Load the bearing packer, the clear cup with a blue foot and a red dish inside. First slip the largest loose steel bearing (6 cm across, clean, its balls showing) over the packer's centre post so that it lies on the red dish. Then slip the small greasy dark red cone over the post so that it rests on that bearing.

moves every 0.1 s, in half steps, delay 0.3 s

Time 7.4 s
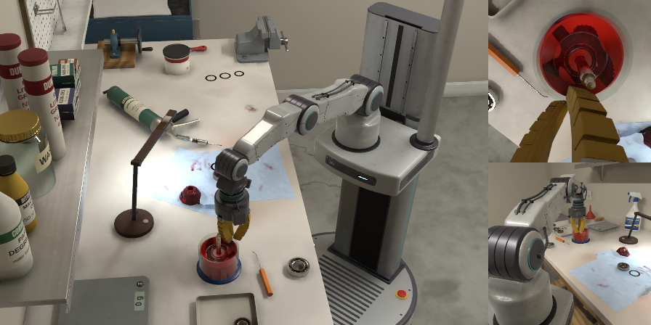C538 R498811567500600500402500518006e541748618

hold
R502498504
R502496504
R503496508
R505496511
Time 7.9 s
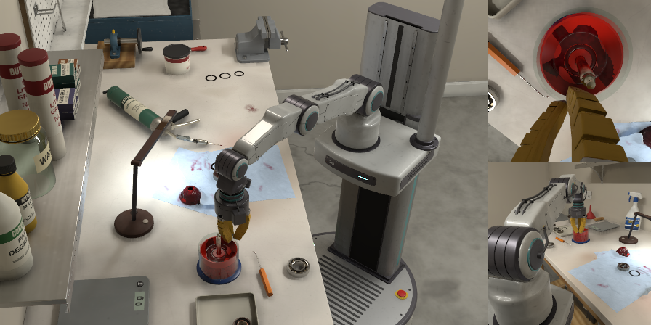C538 R498811567500600500402500517005e541748618

hold
hold
hold
R501494508
R504494516
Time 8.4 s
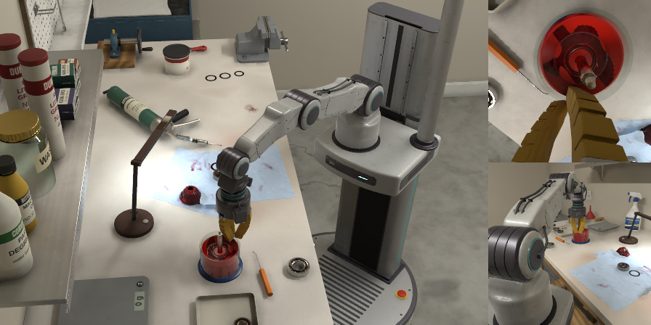C538 R499811569500600501402500518004e542744619

R510496523
R514496527
R514496527
R512496527
R510498523
R508498517500500500514
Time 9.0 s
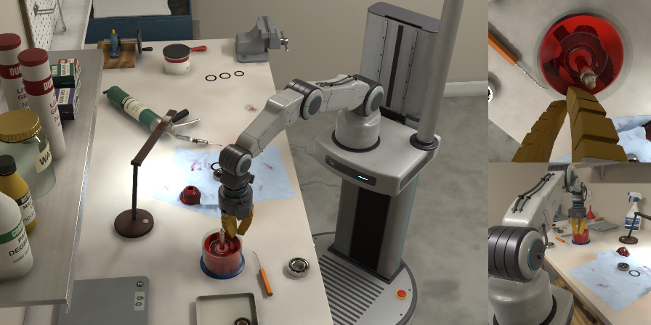C538 R501811573500600500402500517004e543736622

R505498511500500500507
hold
hold
hold
hold
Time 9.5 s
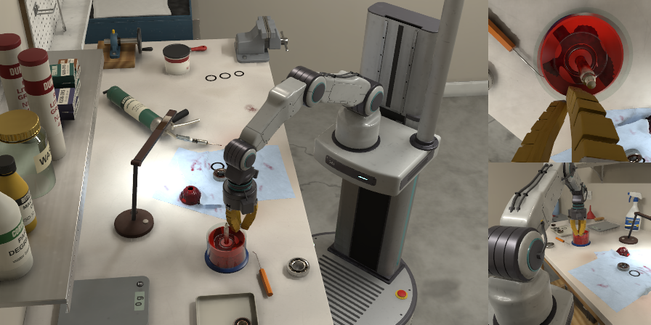C538 R503811577500600500401500517004e545730625

hold
hold
R500480502
R504462500500500500540
R517458492500500500540
R536468483500500500540
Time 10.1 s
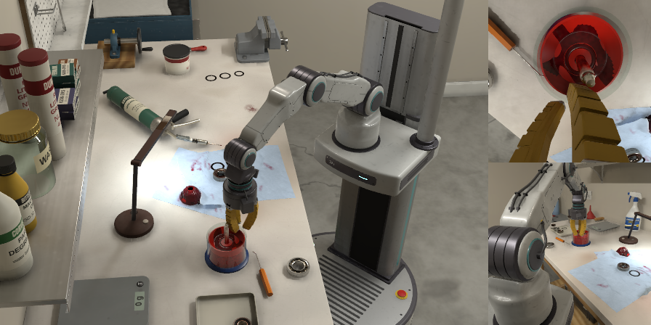C538 R503811578500600500402500517015e545729625

R553482473500500500540
R563494466500500500540
R572506462500500500540
R576514461500500500540
R576526461500500500540
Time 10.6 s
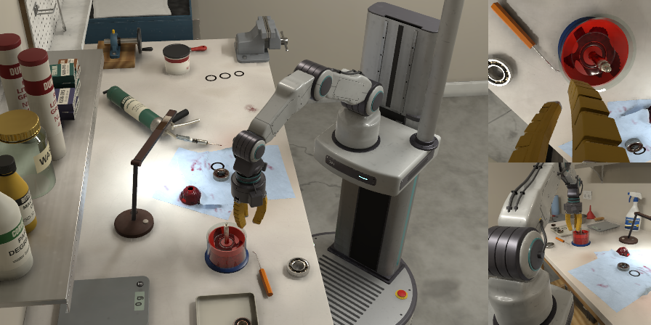C538 R510803574500600500402500518030e550725624

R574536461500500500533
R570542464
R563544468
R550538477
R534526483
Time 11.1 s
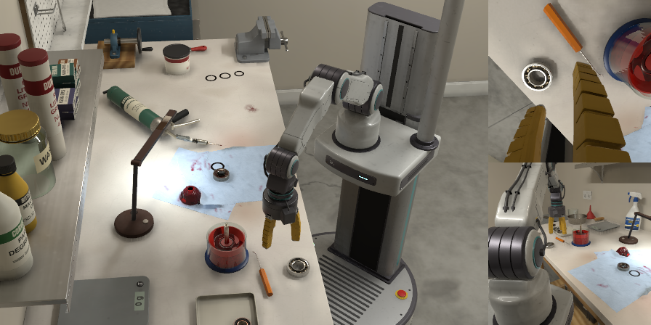C538 R530808563500600500402500518072e560725618

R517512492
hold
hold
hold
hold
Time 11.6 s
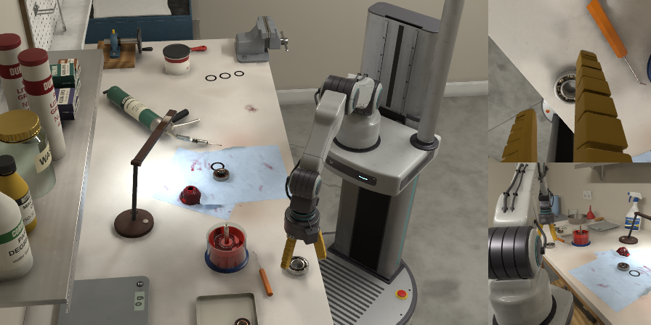C538 R543817557500600501402500518089e565728613

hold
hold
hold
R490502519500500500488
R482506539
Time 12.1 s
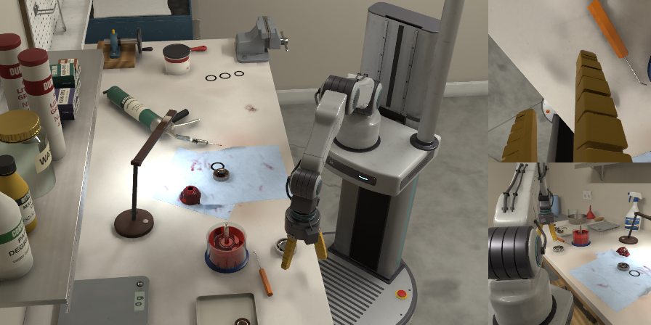C538 R543817557500600500402500518089e566728613

R477510554
R475514558
R479524548
R485532533
R492536517
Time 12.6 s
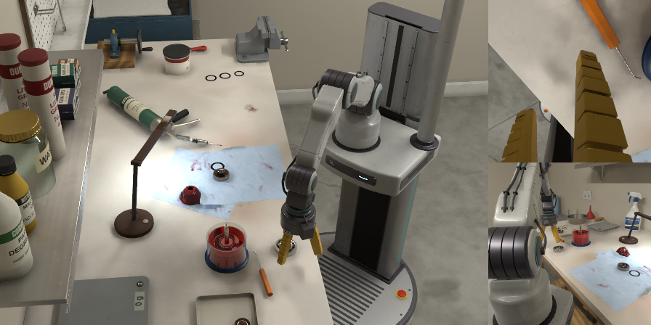C538 R539818563500600500402500518087e564725616

R497530506
R500516502
R500512500500500500472
hold
hold
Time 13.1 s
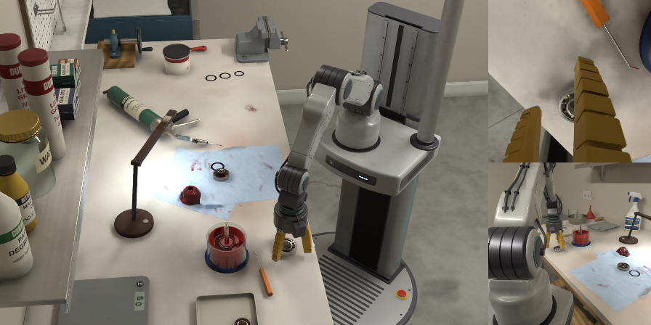C538 R536825571500600500402500518078e561724618

hold
R500512498
hold
hold
hold
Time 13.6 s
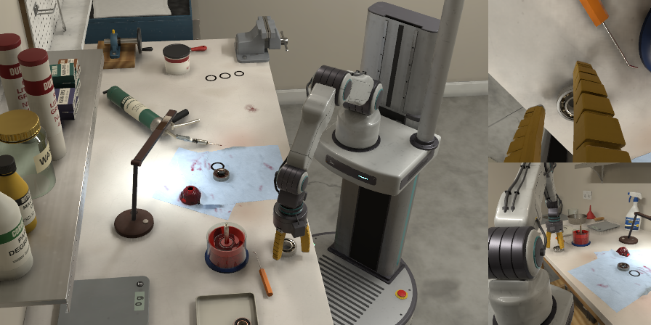C538 R536825571501600501402500518065e560725618

hold
hold
R500504498
R500494498498500502523
R498492502
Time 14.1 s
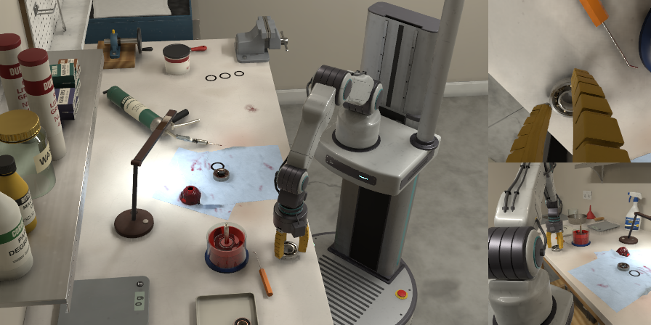C538 R536825571500600501402500518053e561725618

R495492508
hold
hold
hold
hold
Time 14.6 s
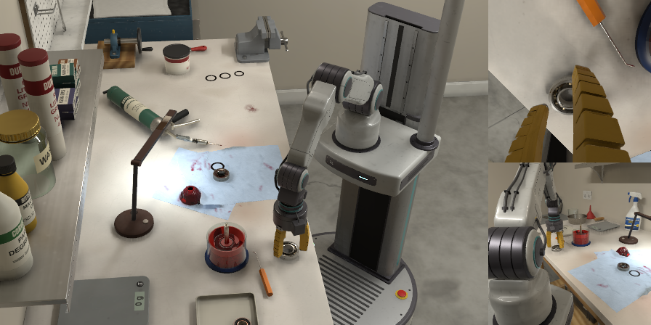C538 R536824572500600500402500518065e561723619

R500508502
R502514502
R500516500
R500510500
hold
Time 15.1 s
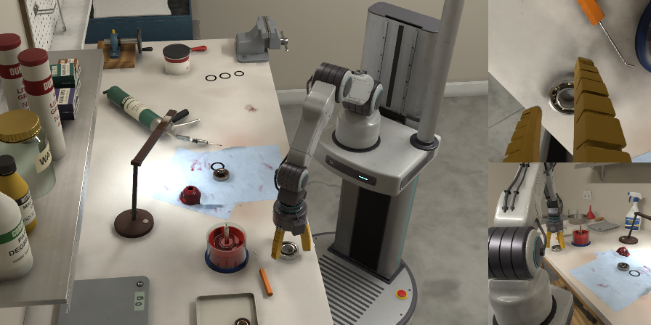C538 R536825572500600500402500518077e561723619

hold
R498500502500500500473
hold
hold
hold
hold
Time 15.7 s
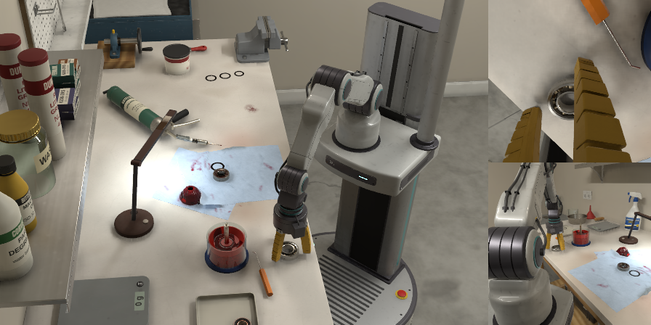C538 R536827572500600500402500518077e560724618

hold
hold
hold
hold
hold
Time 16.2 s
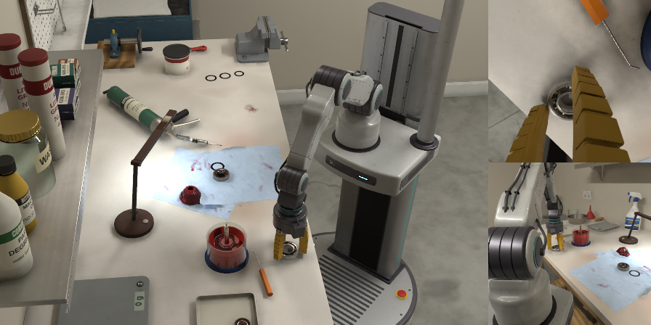C538 R536826572500600500402500518059e560724618

R500496502500500500493
R500484502e500482500
R500466502e500464500
R498456500e500456500
R498460502e500460500
R498470502e500474500
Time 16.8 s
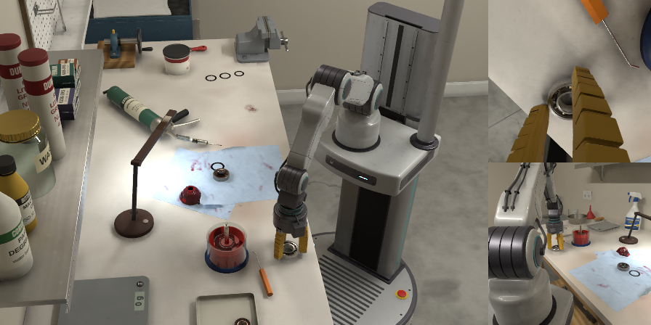C538 R536825572500600500402500518058e560723618

R500488502
hold
hold
hold
R498476502
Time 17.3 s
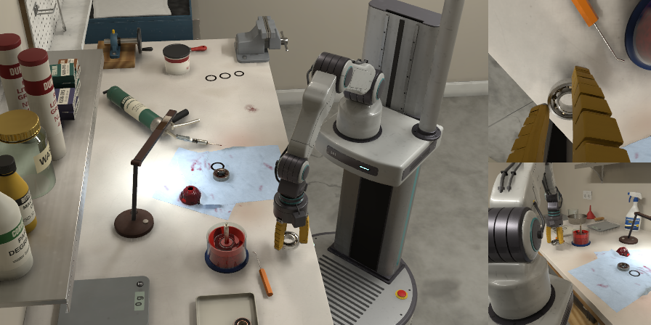C538 R536817572500600500402500518058e560715618

R498452502
R492436501
R484432501
R468428499
R450430497
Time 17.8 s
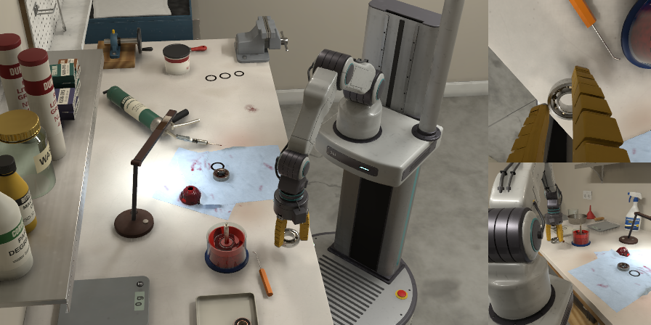C538 R536812572500600500402500518058e561713619

R430444496
R416458492
R406472491
R406484491
R422494493
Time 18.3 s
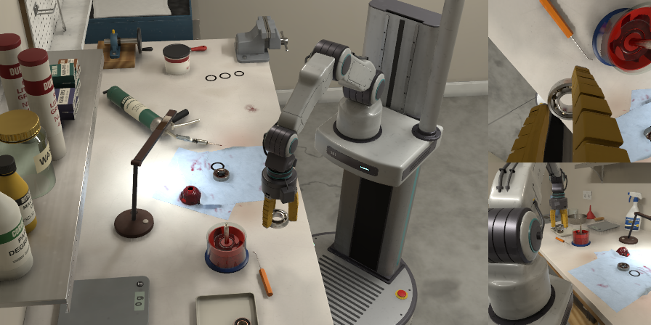C538 R525795571500600500402500518058e558710623

R438500494
R448502495498500502500
R450502495496500504500
R454502496491500507500
R468500499
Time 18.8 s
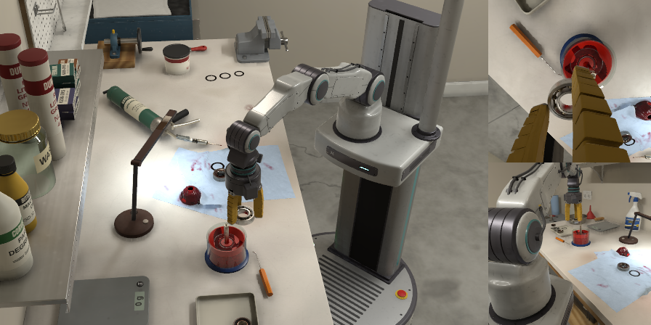C538 R504791568500600501402500518058e545727620

R486496501496500504500
R496498500
hold
hold
R502508502
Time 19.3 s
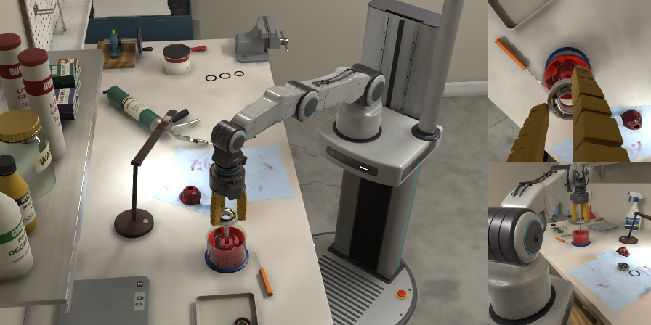C538 R494792567497600496402497518058e540737620

R502526500502500498500
R502538500
R500544500502500498500
R500542502502500498500
R500546502502500498500
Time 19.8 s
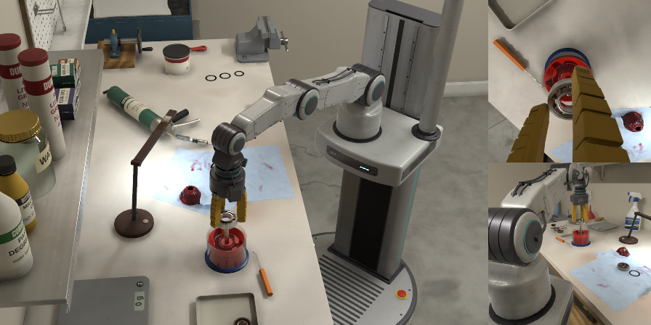C538 R494795567497600497402498518058e540738619

R500540502502500498500
R500530502502500498515
R500518502500500500507
hold
R500498502
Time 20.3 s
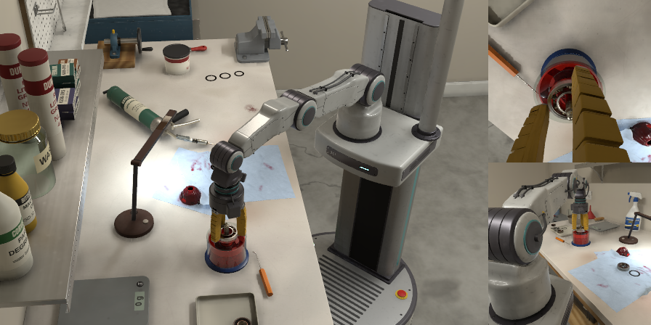C538 R495807567499600499402499518058e539745618

hold
hold
hold
R500474502
R500448502498500502500
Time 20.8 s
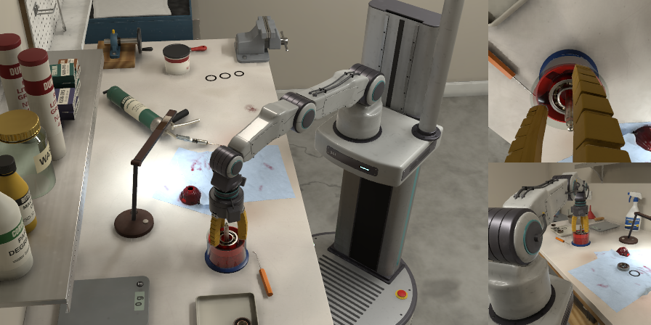C538 R494810567499600499402499518063e539746618

R500428502496500504500
R497424510498502502500
R485438535502508498500
R470460562504516496500
R460484583504524496500
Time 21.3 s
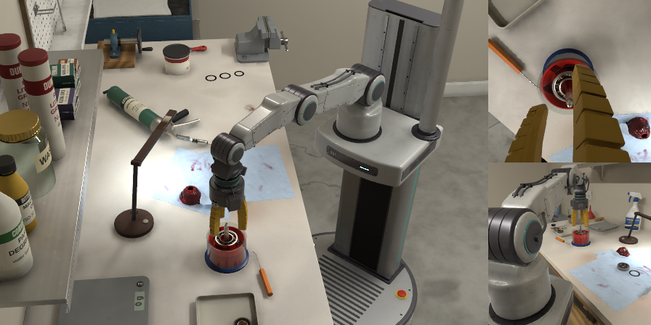C538 R494800567498600498402498518063e540740619

R457502592502526496503
R455516596502528498500
R453524596500528500500
R453528598500528500500
R455532598500528500500
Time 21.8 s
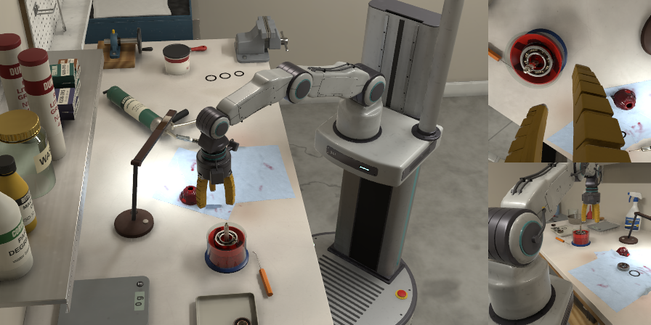C538 R485792586500600500407500535063e536729628

R455536596500528500500
R455540592500530500500
R458550582500530500500
R465560571500528500500
R475558552500522500500
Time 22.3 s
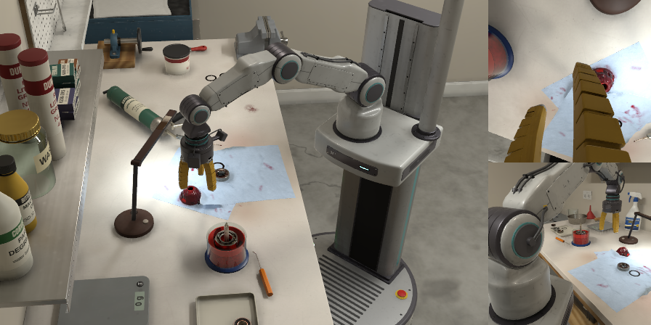C538 R473801612500600500419500559067e529723642

R487546531500516502500
R495526514500508502500
hold
hold
R500498500500500500500
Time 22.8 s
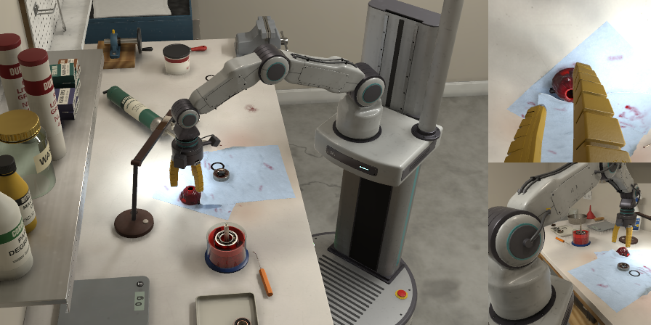C538 R466815626500600500433500575067e522728650

hold
R500502500
R502516502
R504532504
R504540504
R502540502
R502534502
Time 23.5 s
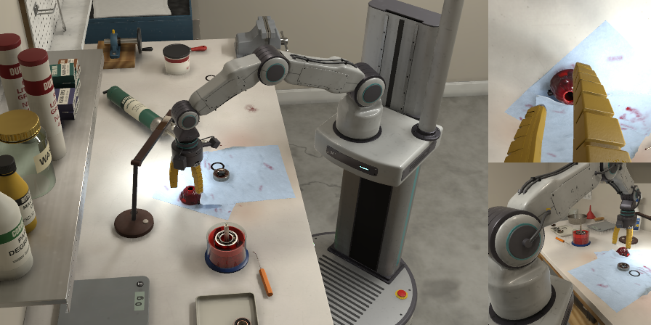C538 R465817627500600500433500575067e522729650

R502526500
R502520500
R500516500
R500510500
hold
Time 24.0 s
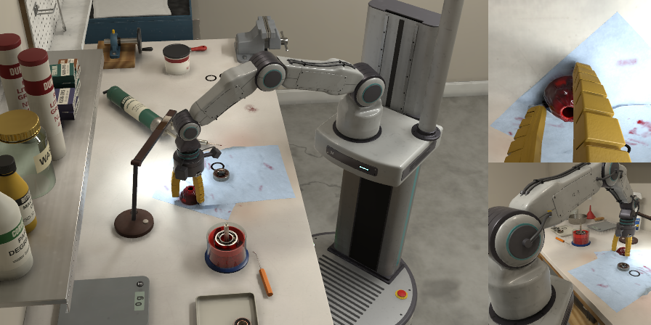C538 R466826627500600500434500575067e520734650

R500502500500500500490
R500502500500500500490
R500502500500500500490
hold
hold
hold
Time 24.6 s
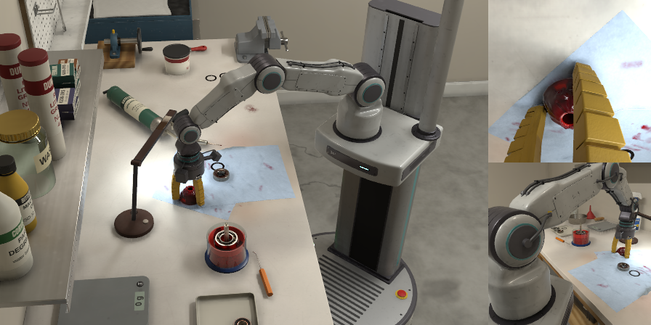C538 R466828627500600500433500575067e519735649

hold
hold
hold
R502504500500500500508
hold
hold
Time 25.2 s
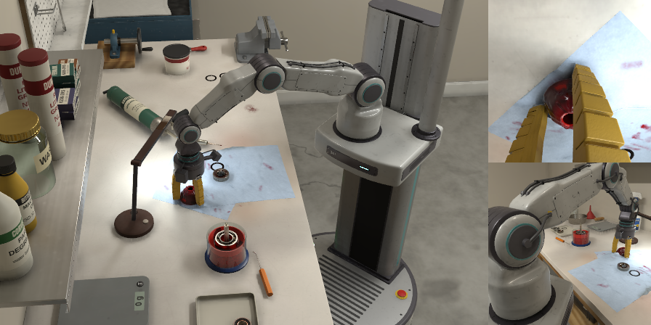C538 R466828627500600500433500575063e519735649

R500494500
R500486500
R500478500
R502474502
R500470502
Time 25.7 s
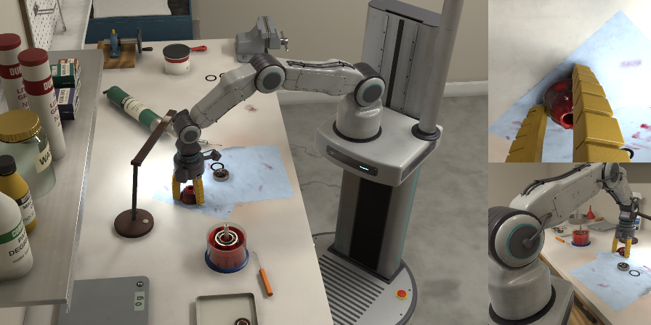C538 R466827627500600500433500575063e520735649

R500470500
R500470500
R500472500
R500482500
hold
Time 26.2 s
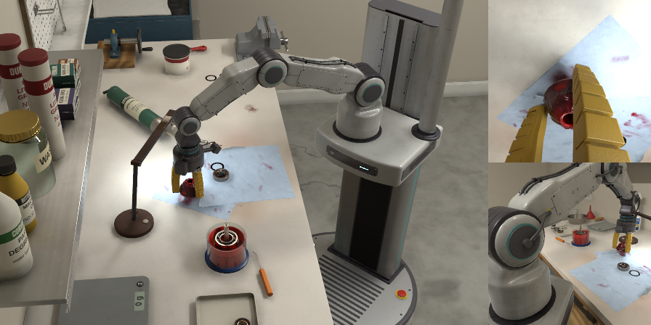C538 R466820627500600500434500575063e521731650

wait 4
R502500500
hold
hold
hold
R502474496
R505450490500498500500
